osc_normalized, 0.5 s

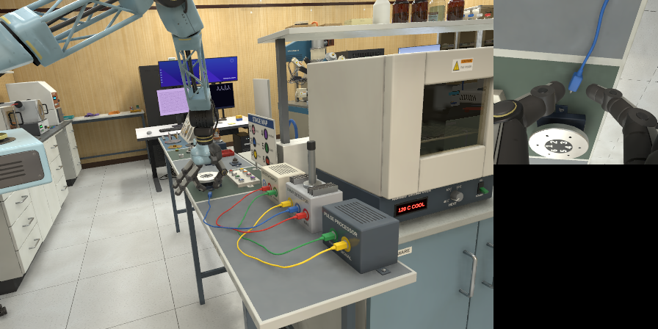R 715 224 901, 6 14 -99, -95 31 -1, 27, tips 0 -26 176, 30 125 157, 0 24 178, -30 124 157. Camera 99 -828 1308, 59 76 -27, 78 -62 -8

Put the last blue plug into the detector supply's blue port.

[-0.011, 0.000, -0.145, 0.002, 0.001, -0.006, 0.67, 0.000, 0.007, -0.001, 0.000, 0.000, 0.000, 0.000, -0.008, 0.001, 0.000, 0.000, 0.000]
